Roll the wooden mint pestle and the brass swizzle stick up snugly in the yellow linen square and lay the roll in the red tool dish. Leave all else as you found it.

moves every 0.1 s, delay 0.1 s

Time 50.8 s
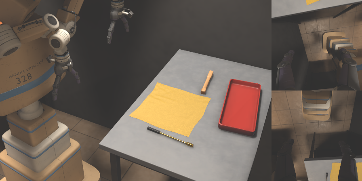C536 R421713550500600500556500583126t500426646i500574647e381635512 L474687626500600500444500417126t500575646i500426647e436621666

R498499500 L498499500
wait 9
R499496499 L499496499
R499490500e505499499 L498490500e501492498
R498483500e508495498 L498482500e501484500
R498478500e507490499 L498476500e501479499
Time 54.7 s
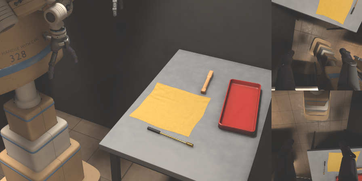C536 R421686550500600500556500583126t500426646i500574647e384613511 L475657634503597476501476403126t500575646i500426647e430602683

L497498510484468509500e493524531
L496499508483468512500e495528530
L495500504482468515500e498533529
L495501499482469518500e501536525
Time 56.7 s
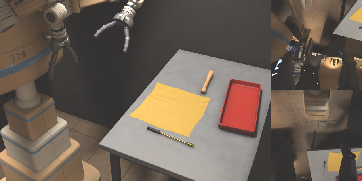C536 R421686550500600500556500583126t500426646i500574647e384613511 L467681580450563440586528458126t500575646i500426647e472648668

L501532481513508487500e510479463
L505530487514507486500e506477464
L509527493514506485500e502475465
L513522498513505485500e499477469
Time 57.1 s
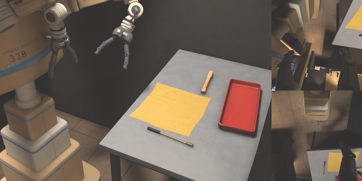C536 R421686550500600500556500583126t500426646i500574647e384613511 L469694575457580458586521453126t500575646i500426647e474638652

L515517502513504485500e496476472
L518513505512503485500e494476474
L520509507511503486500e494480477
L519505509510502487500e494484480
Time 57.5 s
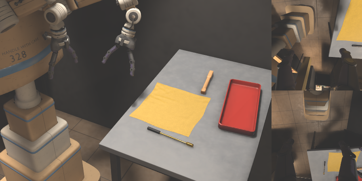C536 R421686550500600500556500583126t500426646i500574647e384613512 L478702576474593476586511451126t500575646i500426647e472628642

L518502509509502488500e493485483
L516500508507501490500e493487485
L513498506506501491500e494490488
L509497504504501494500e496493490
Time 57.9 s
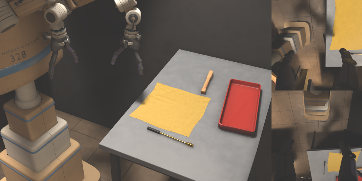C536 R421686550500600500556500583126t500426646i500574647e384613512 L487704581491599489586502449126t500575646i500426647e469623637

L505497503503500496500
hold
hold
L498499500
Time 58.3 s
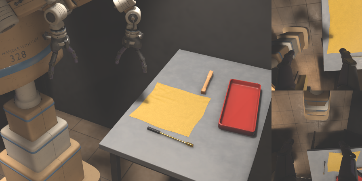C536 R421686550500600500556500583126t500426646i500574647e384613512 L489704581494599491586501449126t500575646i500426647e468621636

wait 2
L497497500
hold
L497498500
hold
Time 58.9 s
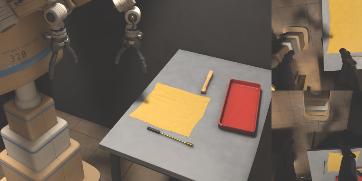C536 R421686550500600500556500583126t500426646i500574647e384613512 L489703582494599491586501449126t500575646i500426647e468621636

hold
hold
Re495493502
Re489485505
Re487482507
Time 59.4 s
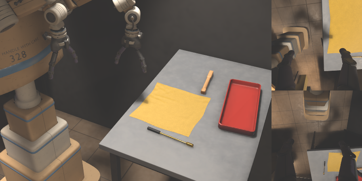C536 R421686550500600500556500583126t500426646i500574647e381610513 L489703582494599491586501449126t500575646i500426647e468621636

Re487484507
Re489487507
hold
hold
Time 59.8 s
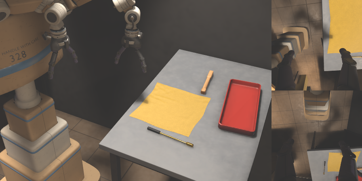C536 R421686550500600500556500583126t500426646i500574647e377604515 L489703582494599491586501449126t500575646i500426647e468621636

hold
B502503501
B508512503
B516524505
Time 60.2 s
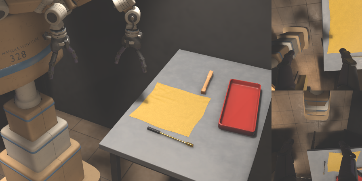C536 R422686550500600500556500583126t500426646i500574647e379604516 L489703582494599492586501449126t500575646i500426647e471621637

B524536507
B528542509
B528542509
B525539508
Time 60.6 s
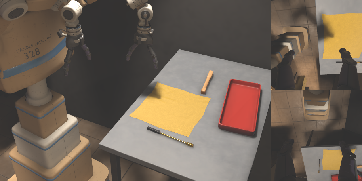C536 R441686559500600500554500584126t500426646i500574647e400604525 L508704593494599491587501452126t500575646i500426647e488621648

B518529506
B510515504
B505505502
B506503501
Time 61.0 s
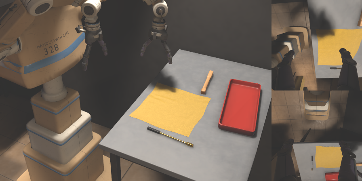C536 R453686566500600500552500585126t500426646i500574647e409604528 L519703600494599491588501453126t500575646i500426647e496621653

B512506502
B519510504
B525513505
B530516506
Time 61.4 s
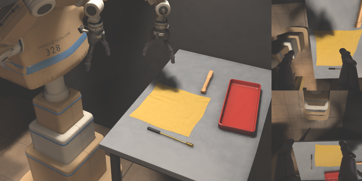C536 R459686565500600500552500586126t500426646i500574647e419604529 L526703600494599491589501454126t500575646i500426647e504621653

B534518506
B536520507
B540522508
B541522508
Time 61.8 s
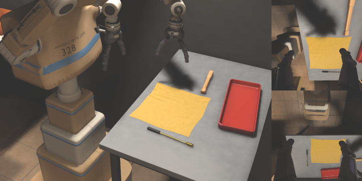C536 R480686566500600500550500587126t500426646i500574647e439604528 L546703603495599491590501456126t500575646i500426647e521621655

B542522508
B543523509
B540522508
B539521508
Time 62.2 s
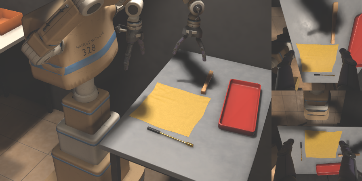C536 R500686567500600500548500588126t500426646i500574647e461604528 L564703605495599491591501458126t500575646i500426647e540621658

B536519507
B532517506
B527514505
B521511504
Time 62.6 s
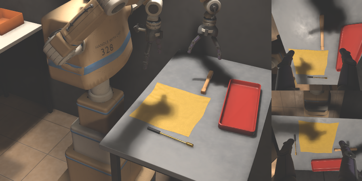C536 R517686568500600500546500589126t500426646i500574647e479604529 L581703608495599491591501460126t500575646i500426647e555621660

B515508503
B509505502
hold
hold
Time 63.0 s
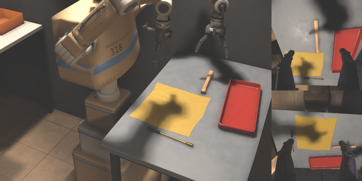C536 R524686569500600500545500589126t500426646i500574647e484604529 L587703609495599491592501460126t500575646i500426647e560621660

R498508485499501498500t500502500i500498500 L498504499499500500500t500498500i500502500
R501519469498501497500t500512500i500488500 L500510499497500501500t500488500i500512500
R503526458498501496500 L501514498496500501500t500488500i500512500
R503529453497502495500t500510499i500489499 L500516498496500501500t500489500i500511500
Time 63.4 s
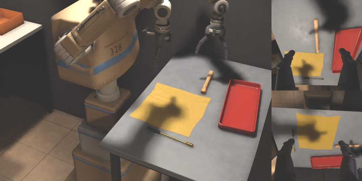C536 R524692560503600498546500589117t500433647i500567647e485607520 L587706608494599488592501460118t500567647i500433647e561624662

R501530451497503494500t500507499i500490499 L498518498495500502500t500493500i500511500
R500530452497502494500t500506500i500489500e498512468 L498520499495500502500t500494500i500511500
R500530452497502494500t500506500i500488500 L499522499495500501500t500495500i500511500
R501530451496502494500t500506500i500487498 L499522499494500501500t500495500i500511500
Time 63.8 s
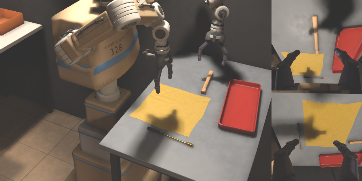C536 R525707536512599494549500587092t500443646i500552647e484612505 L587717608491598480592500460092t500556646i500448647e564631666

R502530450496502494500t500507500i500488494 L499520499496500501500t500493500i500511500
R501531450497502494500t500508500i500487488 L499519499498500501500t500492500i500511500
R501532455497502494500t500508500i500487486 L499516499t500492500i500511500
R501533461497502495500t500508497i500489490 L498513500t500492500i500512500
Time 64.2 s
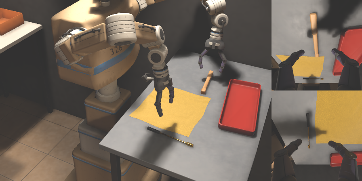C536 R526720517519598489552499586069t500451646i500536638e482622491 L587725607489597476592500460073t500549646i500459647e566637667

R500532477t500508493i500490495e504530484 L498510500t500492500i500511500
R499528492t500508490i500491498e507527491 L499507500t500492500i500505500
R499516499499500499500t500512487i500494499 L499504501t500489500i500505500
R499504501t500511491i500495500 Lt500488500
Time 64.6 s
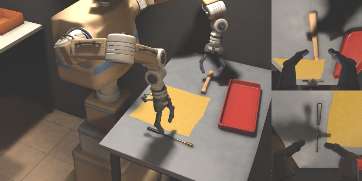C536 R527734509522597487553500585046t500462638i500525631e483632486 L587730607490597476592500460053t500539646i500469647e566639667

Rt500509494i500495500 Lt500497499i500508498
Rt500506498 Lt500489497i500520494
Rt500505499 Lt500498500i500499500
Rt500507500i500499500
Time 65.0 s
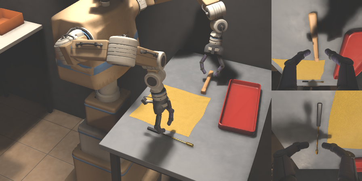C536 R527734509522597486553500585029t500474630i500519631e484632486 L587730607490597476592500460030t500528645i500482644e566639667

R499498500t500505500i500497499 L499498500t500502501
R499497500t500507498i500491496 Li500495501
Rt500500499i500497499 L499498500
Rt500504498i500493497
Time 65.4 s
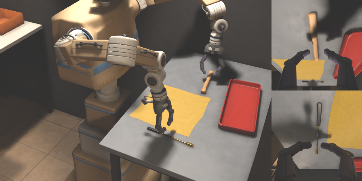C536 R527733509522597486553500585016t500481629i500514628e484632486 L588730607490597476592500460040t500529646i500472647e566639667

Rt500499501i500506502
hold
R499506501e503510498 L498504500
R499518502i500503501e506524496 L496513501500499500500
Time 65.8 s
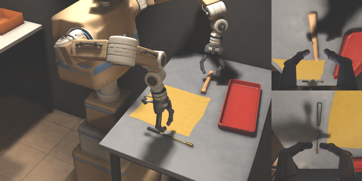C536 R527734509522597486553500585020t500481629i500517630e484633486 L588730607490597476592500460040t500529646i500472647e566640667

R499524502e508527498 L495518501
R500520501 L496516500
R499517501 L497514501
R499515500 L497512501
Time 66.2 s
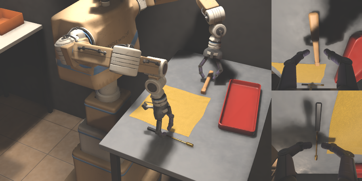C536 R527743509522597486553500585022t500480630i500519630e487642486 L586738607490597476592500461040t500529646i500472647e567644666

R499510500 L498508500
R498504500
R498501500t500500501
hold
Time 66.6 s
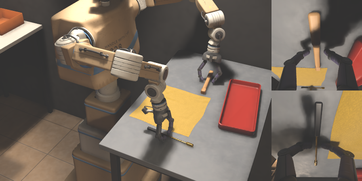C536 R527747510522596486553500585021t500481629i500519630e487644486 L586741608490597476592500461040t500529646i500472647e568646666

Ri500501502
Rt500504501i500496501 Lt500495500i500505500
hold
Rt500504501i500496501 Lt500495500i500505500
Rt500503501i500496501 Lt500495500i500505500
Ri500496501 Lt500495500i500505500
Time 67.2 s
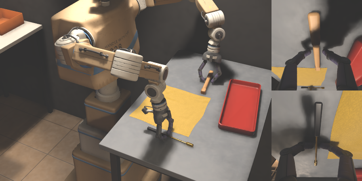C536 R527747510522596486553500585013t500485629i500515630e487644486 L586741608490597476592500461030t500523646i500477647e568646666

Rt500502501i500496501 Lt500495500i500505500
Rt500502501i500496501 Lt500495500i500505500
Rt500503501i500496501 Lt500495500i500505500
Rt500503501i500496501 Lt500495500i500505500
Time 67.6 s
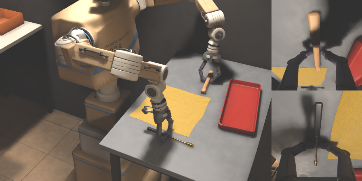C536 R527747510522596486553500585004t500489629i500509630e487644486 L586741608490597476592500461017t500516646i500483647e568646666

Rt500503501i500496501 Lt500498500i500502500
Rt500499500i500499499 Lt500497499i500505498
Rt500500499i500496498 Lt500494497i500510495
Rt500502498i500494496 Lt500493497i500512495
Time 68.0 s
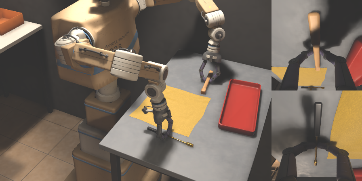C536 R527747510522597486553500585002t500489629i500508629e487644486 L586741608490597476592500461014t500515646i500484647e568646666

Lt500492497i500512496
Rt500503499i500495498
hold
hold
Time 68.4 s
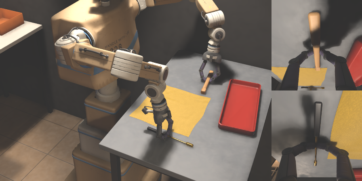C536 R527747510522596486553500585001t500490628i500507629e487644486 L586741608490597476592500461013t500515646i500485647e568646666

R498493500 L499496500
R498485502 L499493500
R501474508 L498491500
R504468514500499500500t500501500i500497499 L498491500
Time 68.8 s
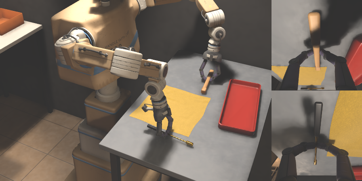C536 R528741511522597486553500585001t500490629i500507629e487640486 L586739607490597476592500461013t500515646i500485647e567645667

R505473518500493500500t500502500 L497490500
R506482520500485500500t500503499i500496498 L496488499
R507491521500476500500i500495497e503493508 L495485498
R508497522500471500500i500494497 L494482497
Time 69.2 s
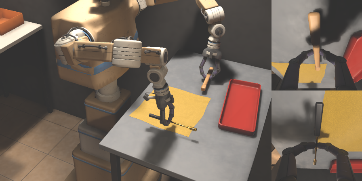C536 R531733520525597491533500594001t500490630i500507630e488634490 L585734607490597476592500461013t500515646i500485647e567642667

R508499523500469500500t500504498 L492481496
R508500525500468500500i500493497 L490483495e498489497
R508501524500468500500 L487487493500501500500
R508501524500467500500 L483491490500502500500
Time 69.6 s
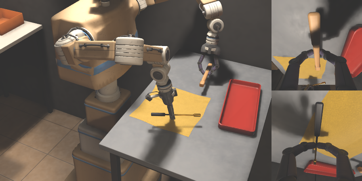C536 R535734531525597503486501599000t500490630i500507630e490635493 L581728605490597476592500460013t500515646i500485647e566638668

R508501524501468500500e507502510 L480496489500502500500
R508501524501469500500 L478500488500503500500
R508501524500469499500 L478502488500503500500
R508501523500468499500 L479503488500502501500
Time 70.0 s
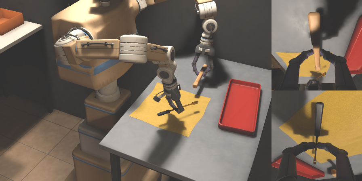C536 R540735543520597516437500578000t500490630i500507630e493636498 L572728599489597477590500457013t500515646i500485647e566637665

R508502523500467500500 L478503488500502500500
R507505521500470500500 L478502488500503500500
R505513515501480499500 L481502489
R502521507501492499500 L483502490500502500500
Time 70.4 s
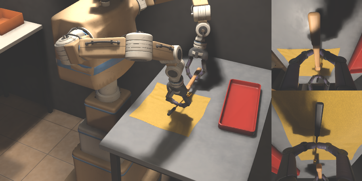C536 R543738551513597522414500551000t500490630i500507630e498639505 L564730595488597477589500454013t500515646i500485647e567639661

R500522502 L486501492500502500500
R499517500500500500500 L489500494
R498508500 L494499497
hold
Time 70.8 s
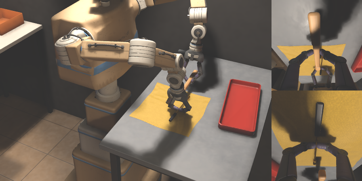C536 R543746551512597523413500549000t500490630i500507630e500645506 L560730593488597477588500453013t500515646i500485647e567639658

hold
hold
hold
hold
R498499499
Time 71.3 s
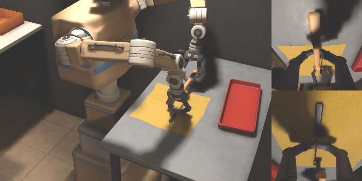C536 R543746551513597523413500549000t500490630i500507630e500645506 L560730593488597477588500453013t500515646i500485647e567639658

hold
hold
hold
Rt500502499i500497498e501497504
R499497500t500501500i500499500
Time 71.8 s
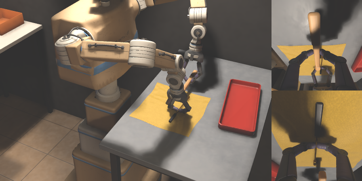C536 R543746551513597523413500549000t500490630i500507630e500644506 L560730593488597477588500453013t500515646i500485647e567639658

R499495500t500498500i500502500 L498498500
R498494499t500496500i500504500
R498487498t500491501i500510499
R500479495t500494500i500509500 L497499497
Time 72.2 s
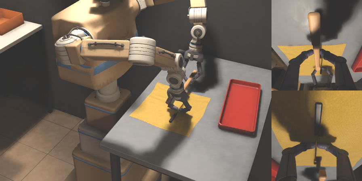C536 R543744551513597523413500549006t500487630i500510631e499642506 L560730593488597477588500453013t500515646i500485647e567639658

R504478482500500502500i500506500 L491500486
R509481466500499504500 L485501473e499500471
R512483453500499504500e494499487 L480501464e497500462
R513485450500500504500e496503490 L477501460
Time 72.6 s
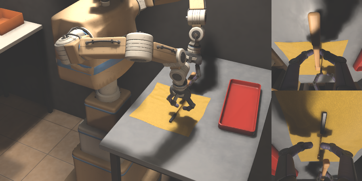C536 R546736541509597523413497549018t500482630i500517631e496638501 L556731585488597478588500452013t500515646i500485647e566639648

R512487455499500505500e500506497 L475502457
R508489467499500504500e503507502 L477502460
R504493483 L480501467
R500497495 L485500476
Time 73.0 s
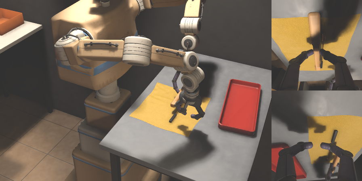C536 R551731523503597523413492549018t500482630i500517631e496639500 L546732567488597478588500452013t500515646i500485647e562641630

L491499487
L497499497
hold
hold
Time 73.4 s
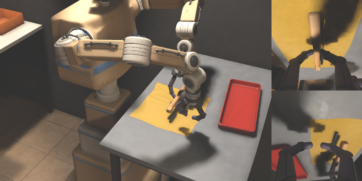C536 R551731522503597522413492549018t500482630i500517631e496639500 L543733562488597478588500452013t500515646i500485647e560642627

R499499501 L499498501
hold
hold
L500498502
hold
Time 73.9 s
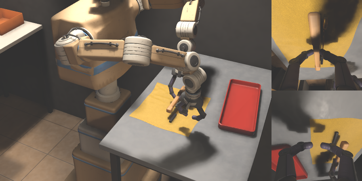C536 R551731522503597522413492549018t500482630i500517631e496639500 L543733562488597477588500453013t500515646i500485647e560642627

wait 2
Rt500498502i500502502
Rt500487511i500514511
Rt500469517i500535517
Rt500454514i500545514
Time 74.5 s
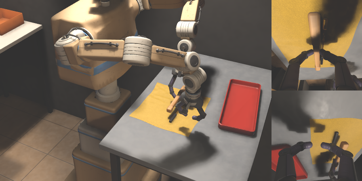C536 R551731522503597522413492549033t500475637i500524637e496639500 L543733562488597477588500453013t500515646i500485647e560642627

Rt500460506i500539506
Ri500527499
Rt500488498
hold
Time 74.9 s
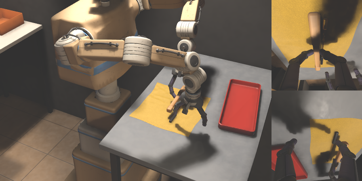C536 R551731522503597522413492549126t500429647i500571647e496639500 L543733562488597477588500453013t500515646i500485647e560642627

hold
R498501501t500504500i500494500 L495507492
R498503501t500513500i500488500 L491515486
R499503500i500488500 L492516489
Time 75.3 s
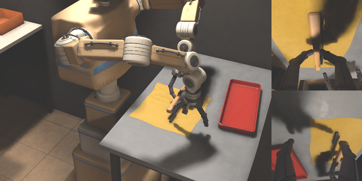C536 R551732523503597522413492549124t500429647i500570647e496640500 L542735560487597478588500452013t500515646i500485647e559644623

R499502500t500510499i500489499 L496513496
Rt500506500i500489500 L499507500
Rt500505500i500489500 L499501501
Rt500505500i500488500
